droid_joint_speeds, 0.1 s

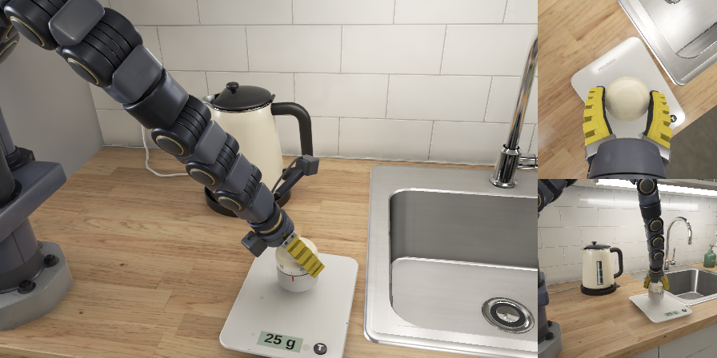R joints -11 16 24 27 -13 2 114, 449 60 87, 33 37 -87, 74 -67 -1, 56. Camera 543 -477 537, -20 84 -51, 98 20 -5

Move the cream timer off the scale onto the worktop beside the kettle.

[0.05, -0.02, -0.03, 0.01, 0.02, 0.01, 0.01, 0.49]
